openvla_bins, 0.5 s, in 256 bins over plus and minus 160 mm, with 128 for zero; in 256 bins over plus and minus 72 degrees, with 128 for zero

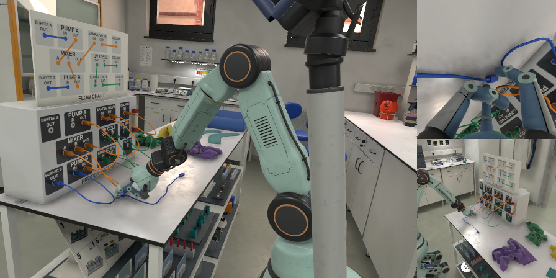R -286 194 938, -71 62 33, -66 -75 0, 38, tips 0 29 103, 23 13 146, -23 13 147. Base. Camera 455, 8 -96 -25

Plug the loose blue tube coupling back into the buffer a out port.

128 128 128 128 128 128 13 128 128 128 112 119 122 144 119 122 128 128 128
